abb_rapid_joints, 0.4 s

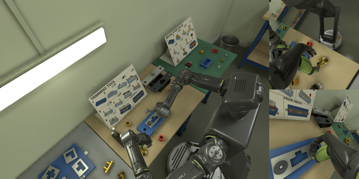R joints 86 -3 -97 91 68 -115 149, 424 29 59, -1 0 -100, 54 -84 0, 22, tips 16 28 124, 25 63 125, 7 67 125, -11 43 56, -22 41 51. L joints 99 70 -105 105 120 -83 -92, 371 309 90, 8 12 -99, 53 84 14, 43, tips 15 -18 124, 24 -75 125, 6 -76 125, -10 -40 66, -21 -39 59. Torso joints 441. Base. Camera 166 585 1143, 39 -47 -79, -81 -58 -6
T_ROB_R: MoveAbsJ [85.9,-2.5,-97.4,91.4,67.6,-115.2,149.0], vmax, fine, tool0;
T_ROB_R: g_MoveTo 22.0;
T_ROB_R: Set_thumb [15.7,27.7,124.1];
T_ROB_R: Set_index [25.4,62.6,125.4];
T_ROB_R: Set_middle [6.7,66.8,125.3];
T_ROB_R: Set_ring [-10.6,42.6,55.8];
T_ROB_R: Set_little [-22.0,41.4,50.6];
T_ROB_L: MoveAbsJ [99.0,69.8,-104.5,104.7,120.3,-82.7,-91.7], vmax, fine, tool0;
T_ROB_L: g_MoveTo 43.0;
T_ROB_L: Set_thumb [14.5,-17.6,124.1];
T_ROB_L: Set_index [23.6,-75.5,125.5];
T_ROB_L: Set_middle [6.2,-75.6,124.8];
T_ROB_L: Set_ring [-9.8,-39.9,65.8];
T_ROB_L: Set_little [-21.1,-39.3,59.4];
Set_torso [441.3];
Set_base [0.0,0.0,0.0];

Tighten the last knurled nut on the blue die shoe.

T_ROB_R: MoveAbsJ [89.2,2.4,-102.3,101.9,60.7,-104.7,134.2], vmax, fine, tool0;
T_ROB_R: g_MoveTo 39.4;
T_ROB_R: Set_thumb [14.6,19.5,124.1];
T_ROB_R: Set_index [25.3,74.8,125.1];
T_ROB_R: Set_middle [6.7,73.5,125.3];
T_ROB_R: Set_ring [-10.0,40.0,60.4];
T_ROB_R: Set_little [-21.5,39.9,53.6];
T_ROB_L: MoveAbsJ [98.3,69.6,-104.9,104.3,120.0,-81.9,-92.2], vmax, fine, tool0;
T_ROB_L: g_MoveTo 42.7;
T_ROB_L: Set_thumb [14.6,-17.2,124.1];
T_ROB_L: Set_index [23.5,-75.9,125.5];
T_ROB_L: Set_middle [6.3,-76.1,124.8];
T_ROB_L: Set_ring [-9.8,-39.9,65.9];
T_ROB_L: Set_little [-20.8,-39.3,59.3];
Set_torso [447.6];
Set_base [-0.2,-0.1,0.0];
